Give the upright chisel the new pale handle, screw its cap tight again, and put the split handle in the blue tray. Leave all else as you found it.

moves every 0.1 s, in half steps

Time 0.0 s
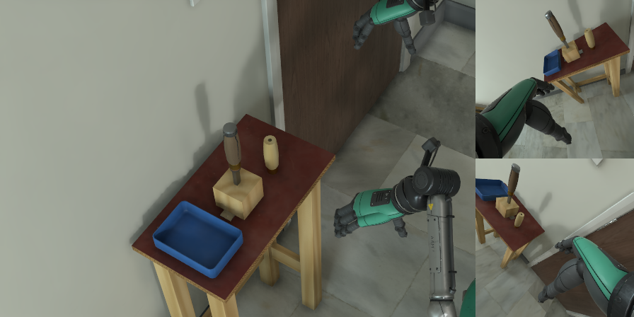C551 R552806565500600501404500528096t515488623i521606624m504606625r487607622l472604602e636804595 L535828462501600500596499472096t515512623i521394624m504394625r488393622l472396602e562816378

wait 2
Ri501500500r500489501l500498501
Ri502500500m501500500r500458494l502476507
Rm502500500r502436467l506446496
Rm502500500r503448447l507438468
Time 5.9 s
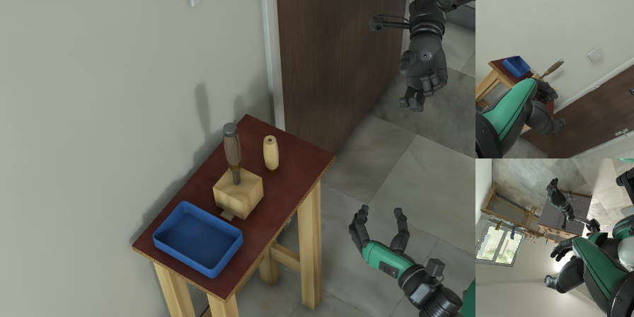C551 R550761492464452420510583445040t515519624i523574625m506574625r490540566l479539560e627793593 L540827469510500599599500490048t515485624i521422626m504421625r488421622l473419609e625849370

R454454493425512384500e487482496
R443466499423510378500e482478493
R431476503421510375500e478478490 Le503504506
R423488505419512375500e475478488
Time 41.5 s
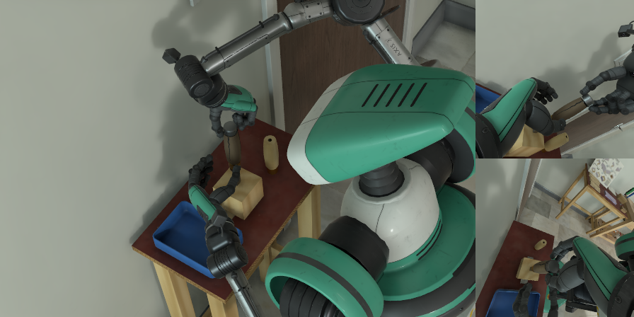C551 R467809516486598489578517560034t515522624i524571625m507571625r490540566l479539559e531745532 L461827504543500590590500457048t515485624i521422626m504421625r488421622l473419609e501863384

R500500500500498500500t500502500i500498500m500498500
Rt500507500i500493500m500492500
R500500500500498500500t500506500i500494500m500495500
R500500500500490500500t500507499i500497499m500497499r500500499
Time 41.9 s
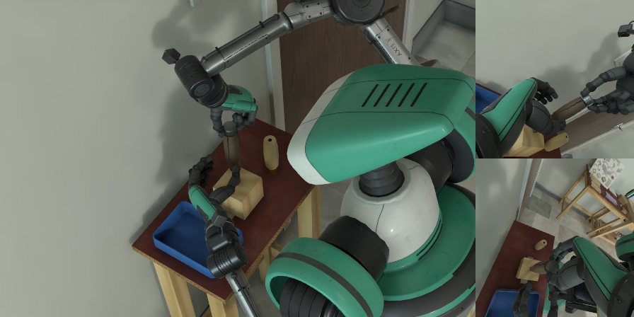C551 R467809516486598489577517561025t515526625i524567626m507566625r490540566l479539559e531745532 L461827504543500590590500457048t515485624i521422626m504421625r488421622l473419609e501863384

R501500502500452500500t501515496i499494498m499495497r500500497l501501498
R499500503499414498500t502524492i498490497m499490496e528494518
R498498501500394500500t502523492i498488497r500500497l501500497
R498498501500390500500t502523492m500490496r500500497l500500498e544500534
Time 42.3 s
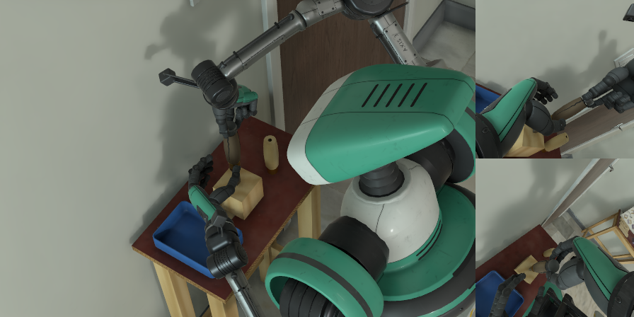C551 R467810516496598483525517595022t516529624i523567625m506565624r490540563l479539557e536744536 L461827504543500590590500457048t515485624i521422626m504421625r488421622l473419609e501863383

R498498501500390500500i499487496l500500498
R497498499498390501500t501522492r500500497l500500498e551516546
R496498498497390499500l501501498
R498498497497390499500m500490497r500501497l500501498
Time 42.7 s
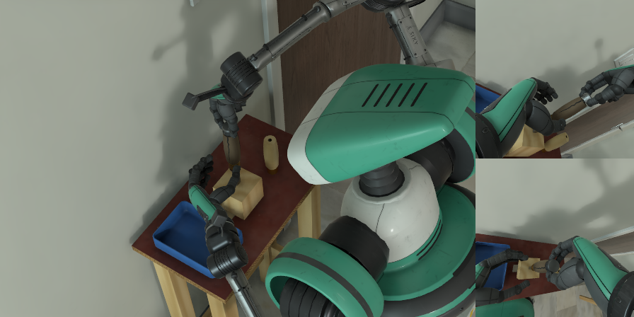C551 R467809516508598485456517588021t516529624i524566625m506565624r490540560l479540554e546748546 L461827504543500590590500457048t515485624i521422626m504421625r488421622l473419609e501863383

R498498497498390501500e549540550
R499498498498390501500i498488497r500501498l500500498
R500500496497390499500
R500500496497390499500e524552535
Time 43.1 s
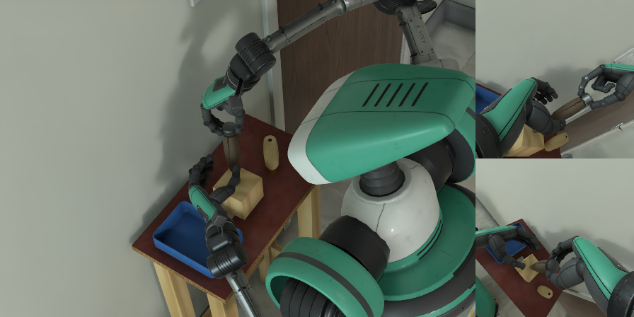C551 R467809516517599498403517517022t516529624i524566625m506564625r490541557l479540552e555758556 L461827504543500590590500457048t515485624i521422626m504421625r488421622l473419609e501863383

R501500497497390499500t500523492r499501499l500501499
R502500496496390498500
R502500496496390498500e477542512
R502498496498390497500r500501499
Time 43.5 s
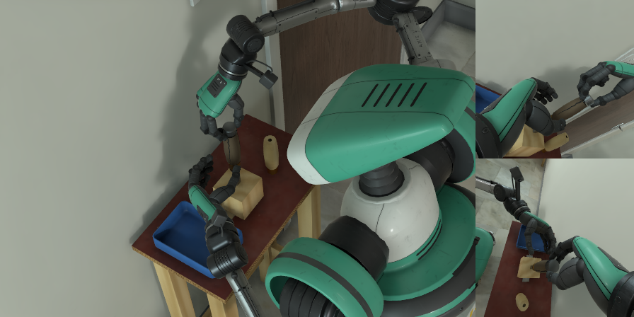C551 R466809516514599510416517449022t515529624i524566625m506564625r490542557l478541551e554768560 L461827505543500590590500457048t515485624i521422626m504421625r488421622l473419609e501863384

R504498495499390498500
R505498497499388498500t500520494i498489497m500492497r500501499e443528490
R504498500499388498500t500516496i498491498m500494498
R503498498499390498500e433512475
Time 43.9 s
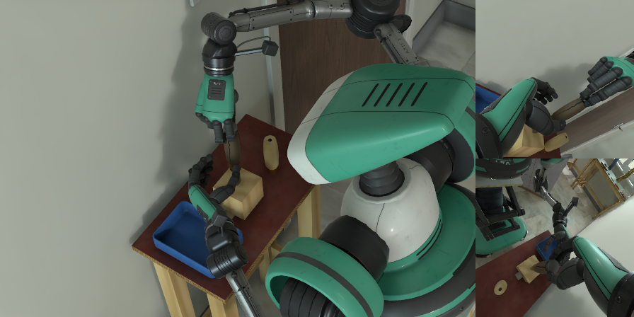C551 R467809516501599517490517402022t515528624i524566625m506565625r490543556l478541551e543774559 L461827505543500590590500457048t515485624i521422626m504421625r488421622l473419609e501863383

R504498500499390498500t501519494i499490497m500493497
R503500501502390499500t501522493i499489497m500492497e437502466
R503498501502390499500t501524491i498488496m500490496
R503498501502390499500i498488496e453478461
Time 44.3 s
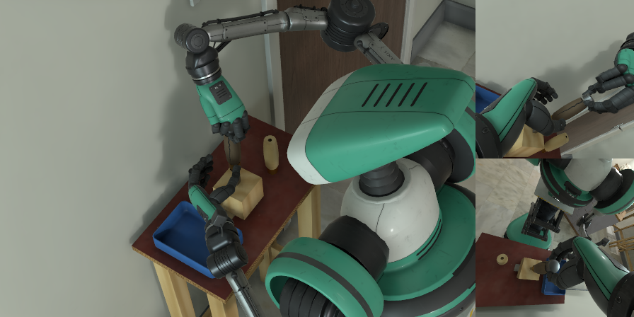C551 R467809516488599512566517426021t513530624i524566625m506565625r490543556l478541551e530776552 L461827505543500590590500457048t515485624i521422626m504421625r488421622l473419609e501863384

R501500502502390499500t503523492e471448459
R502498503503398501500e484430458
R502494503502436499500e497448472
R501490502500476500500e502468485
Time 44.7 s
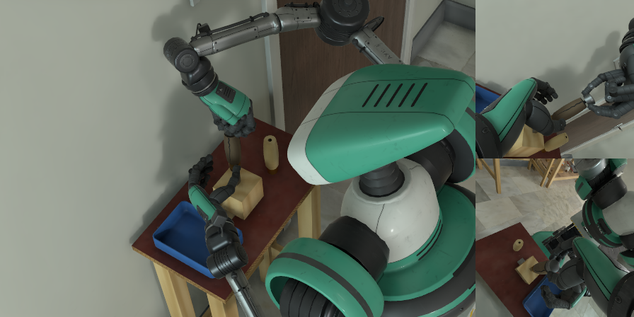C551 R467809516483599504596517476021t513530624i524566625m506565625r490543556l478541551e526765545 L461827504543500590590500457048t515485624i521422626m504421625r488421622l473419609e501863383

hold
hold
hold
hold
R500490500
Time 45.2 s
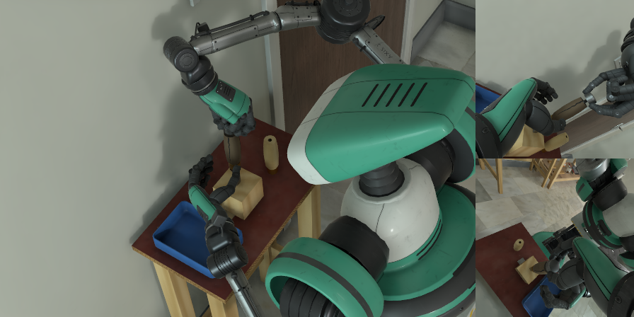C551 R467808516483598504596517476021t513530624i524566625m506565625r490543556l478541551e526763544 L461827505543500590590500457048t515485624i521422626m504421625r488421622l473419609e501863383

R501480502500504500500
R508474509500518500500t505522492
R515474521500534500500
R525482537500554500500e543492528
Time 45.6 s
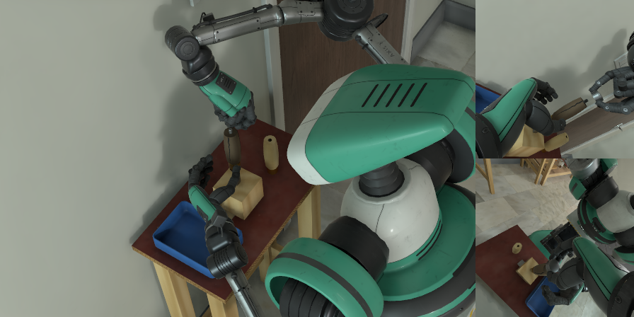C551 R468804517484598505593517468021t514530624i524566625m506565625r490543556l478541551e529762546 L461827504543500590590500457048t515485624i521422626m504421625r488421622l473419609e501863383

R532494549500572500500e561494538
R536498555500582500500e570498542
R534502556500584500500e574506541 L502500503
R527506552500584500500e574510537 L505498511
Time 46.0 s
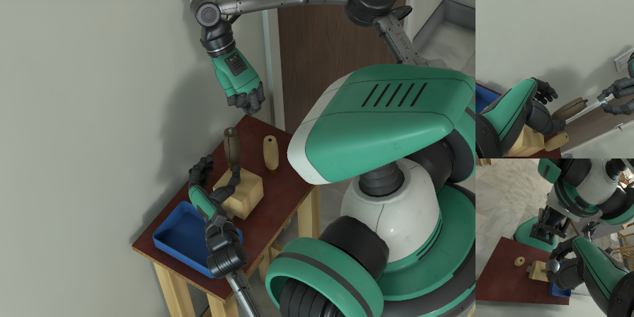C551 R476803530490598514557517419021t515530624i524567625m506565625r490543556l478541551e543762554 L461827505543500590590500457048t515485624i521422626m504421625r488421622l473419609e501863384

R521514546497584499500e570510530 L511500522
R509524541496582500500e562514525 L517500532
R497534537492582502500e558520523 L521500539e507508535
R491540536492584502500e559522520 L523498542e495506531
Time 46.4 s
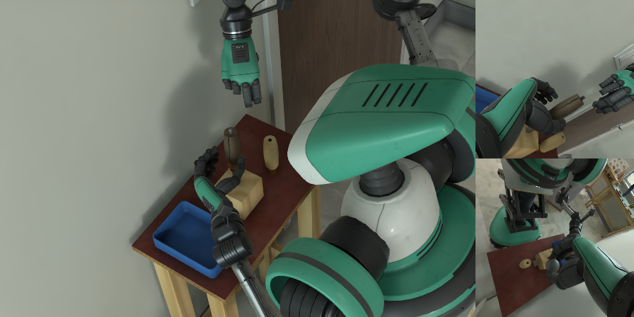C551 R478808539499599514498514401021t515530624i524567625m506565625r490543556l478541551e557765560 L465827511543500590590500457048t515485624i521422626m504421625r488421622l473419609e503865390

R490542534492584502500i498486496e559520516 L523500542e492504529
R492542533493582504500e559518513 L522498540e492504529
R491544531493578504500e556518511 L520500537e492504526
R492554526495566503500e545520508 L514500527e494502520
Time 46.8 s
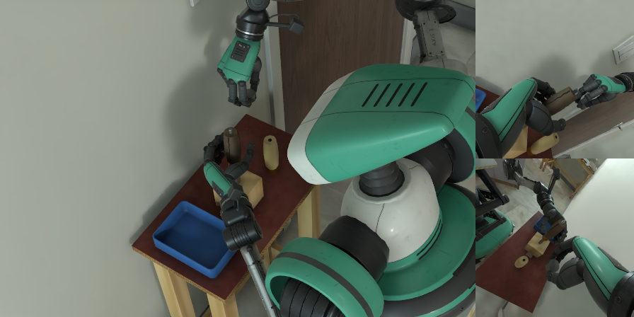C551 R477817546504600508447508416021t515530624i524566625m506565625r490543556l478541551e569769563 L469827519543500590590500457048t515485624i521422626m504421625r488421622l473419609e501866396

R495566519497548502500e532520506 L508500516e496500512
R497578511498526501500e516522507 L504500507e496500505
R500588504499510503500e502526508 Le498500501
R501594502501502502500e495528508 L500500500
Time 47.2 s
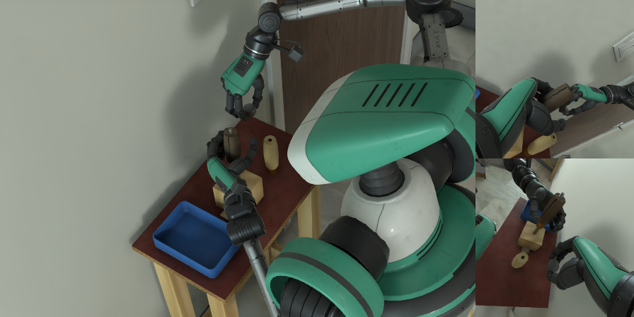C551 R476832549505600503424505436021t515530624i524566625m506565625r490543556l478541551e572774564 L471828522543500590590500457048t515485624i521422626m504421625r488421622l473419609e501866398

R501596502e488526507
R501596502e488538507
R501594502e486546508
R503590501
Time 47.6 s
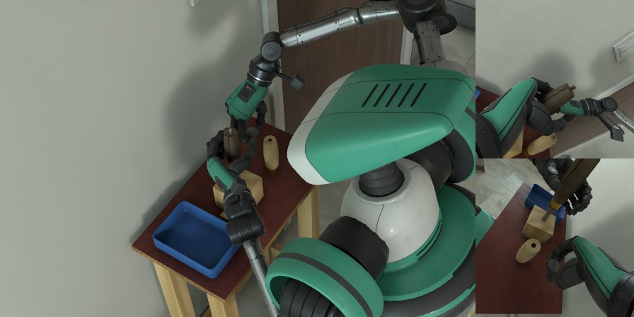C551 R476853550504600503423506436021t515530624i524567625m506565625r490543556l478541551e570782566 L470828523543500590590500457048t515485624i521422626m504421625r488421622l473419609e501866398

R503578501
R502560499
R500540500
R500522500
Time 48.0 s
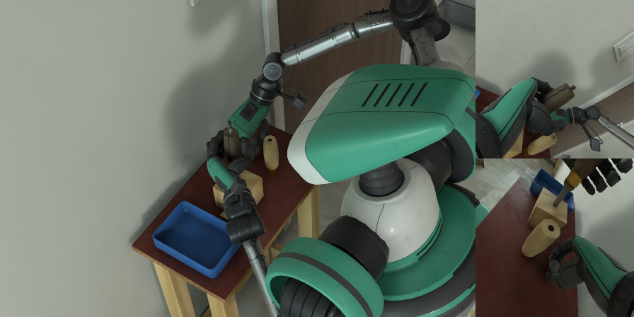C551 R476870550504600503423505436021t515530624i524567625m506565625r490543556l478541551e567788566 L470828523543500590590500457048t515485624i521422626m504421625r488421622l473419609e501866398

R500510500
hold
hold
hold
hold
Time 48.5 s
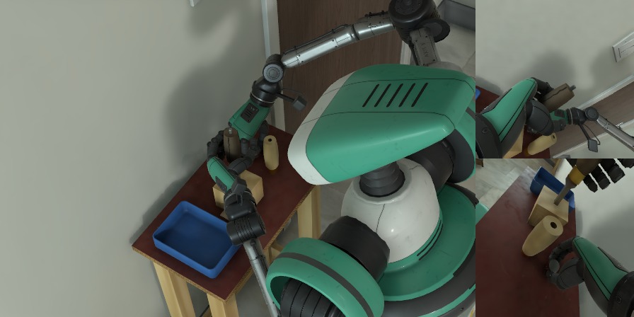C551 R476870550503600503423505436021t515529624i524566625m506565625r490543556l478541551e567788566 L471828522543500590590500457048t515485624i521422626m504421625r488421622l473419609e501866398

Rt502517495i498490497m500493497 Lt500497500i500503500m500502500r500503500l500503500
Rt501506498i499497499m500498499 Lt500495500i500505500m500504500r500505500l500505500
Rt500499500i500501500m500501500 Lt500495500i500505500m500504500r500505500l500505500
R503502501t500499500i500502500 Lt500496500i500506500m500504500r500505500l500505500
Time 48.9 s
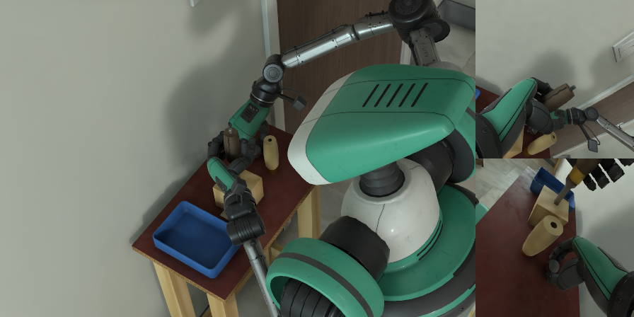C551 R476870550503600503423505436024t515527624i524566625m506565625r490543556l478541551e567788566 L470828522543500590590500457039t515480624i521427626m504425625r488426622l472424609e501866398

Rt500499500i500503500m500502500 Lt500496500i500506500m500504500r500505500l500505500
R500500500t500499500i500503500m500503500 Li500506500m500504500r500505500l500505500
Rt500495500i500507501m500507500r500499501l500499501 Lt500497500i500506500m500504500r500505500l500505500
R500496500t501490500i500512501m500512501r500499502l501498503 Lt500497500i500506500m500504500r500505500l500505500
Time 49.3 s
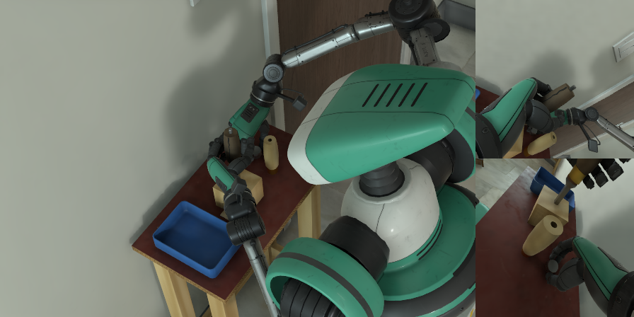C551 R476870550504600504423505436028t515525624i524568624m506568625r490543556l478541551e567788567 L470828522543500590590500457031t516477624i521433626m504429625r488431622l472430609e501866398

R500484500i500513501m500512501r500498506l501498505 Lt499496500i500506499m500504500r500505500l500505500
R502468499500502500500t500495500i499511500m500505500r500499504e506482499 Li500506499m500504500r500505500l500505500
R506446494498506501500i500501500r500497504e520472498 Lt500496500i500505500m500504500r500505500l500505500
R512428486498512501500i500497500m500498500r500498503l500500502 Lt500496500m500504500r500505500l500505500
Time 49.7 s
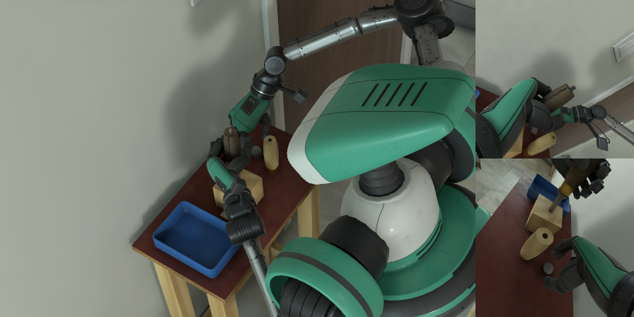C551 R477862549503600503421504438047t515517624i524580625m506578625r490540562l479539556e569785566 L470828523543500590590500457020t515473624i521441625m504435625r488438622l472437609e501866398

R520416476499518503500i500495500r500499503 Lt500496500i500504500m500504500r500505500l500505500
R527410467498524504500l500500502e569490493 Lt500496500i500505500m500504500r500505500l500505500
R534414460498524504500r500501502 Lt500495500i500505500m500504500r500505500l500505500
R538426458497522502500l500500502 Lt500495500i500505500m500504500r500505500l500505500
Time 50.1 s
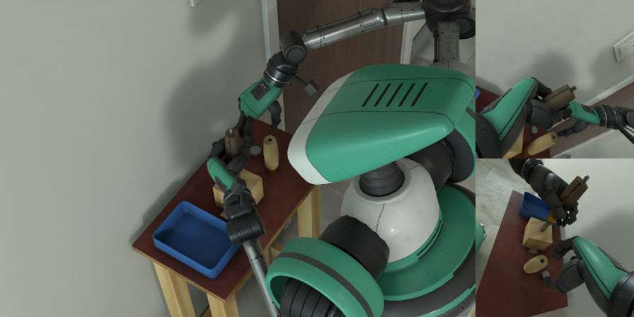C551 R482845543501600502413501451045t515517624i524577625m506577625r490539564l478539558e583782565 L470828523543500590590500457011t515469624i521445626m504439625r488443622l472442609e500866398

R529448463498516501500 Lt500495500i500500499m500504500r500505500l500505500
R519470474498510501500r500500501 L500498500t500501500i500500499m500504500r500504500
R511486487 L500488500m500504501l501500500e495502503
Rl501500500 L502476499i500499500m500504500e488500507
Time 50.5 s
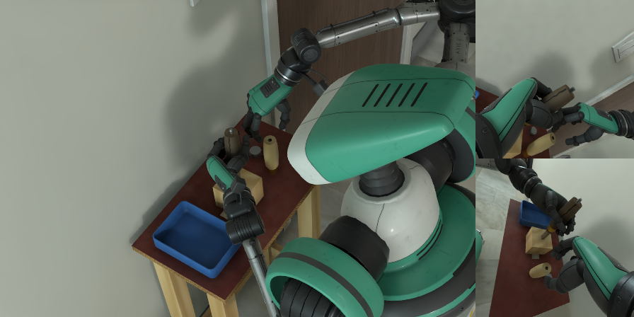C551 R487837537499600500409500458045t515517624i524576625m506577625r490540566l478539559e590782563 L470827523543500590590500457008t515468625i521446625m504444625r488449622l471445610e500866398

L502456499m500505500e475500513
L501438497t500494499i500501500m500501499l501502499e458496519
L501430497t501486496i500505498m500502498l501502499e444492523
L502426499t502479493i499510497m500503498r500502500e434488526
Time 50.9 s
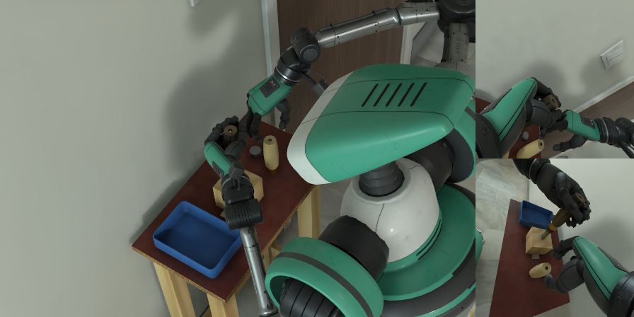C551 R487837537500600500409500458045t515517624i524576625m506577625r490540566l479539559e590782563 L470815523543500590590501457002t515464624i521447625m504447624r488449622l472444609e491865402

L502424499t502481492i499509496m500504498e435484532
L501426497t502486494e437480536
L501428497t502487495i500508497e439476539
L502434499t502490497i500507498l501501500e452478541
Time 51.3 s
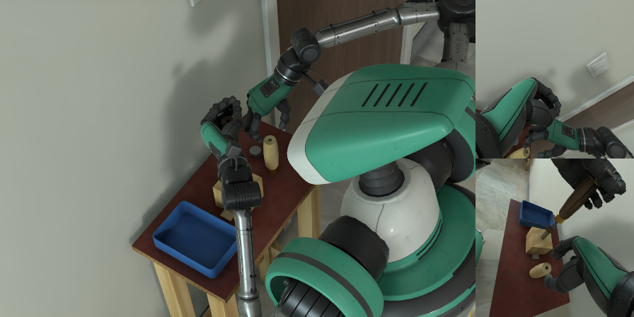C551 R487838537500600500409500458045t515517624i524576625m506577625r490540566l479539559e590782563 L470798523543500590590500457000t515456621i521448624m504450623r488451622l472445609e477861409

L502448499t502488496i499509497r500498500e466480532
L502466499t502487495m500503499l500501500e473484521
L499486498i499510496e484492508
Le495498503
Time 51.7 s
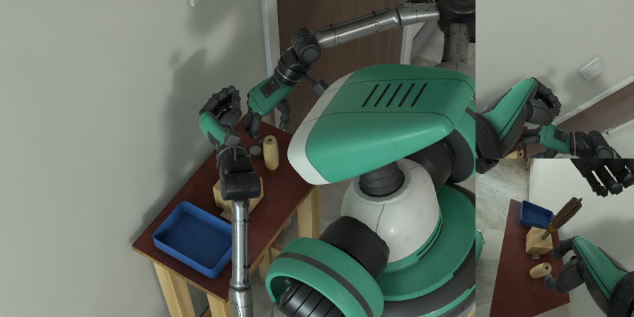C551 R487838537500600500409500458045t515517624i524576625m506577625r490540566l479539559e590782563 L471792522543500590590500457000t515456622i521448625m504450624r488449622l472445609e471858414

L500498500m501504499
Ll501501500
Lt502492497i499508497m500502499
Lt501499500i499504499m499500500
